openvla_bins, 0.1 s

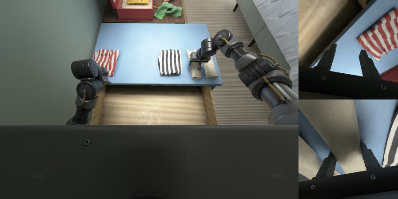R 311 -249 844, 1 10 100, -100 -3 1, 51. L -241 -119 683, 4 -1 100, -51 -86 1, 50. Base. Head 0 66. Camera 1488, 0 -41 -91

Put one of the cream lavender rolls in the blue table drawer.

128 127 122 128 128 127 113 128 128 128 128 128 128 116 128 128 128 128 128
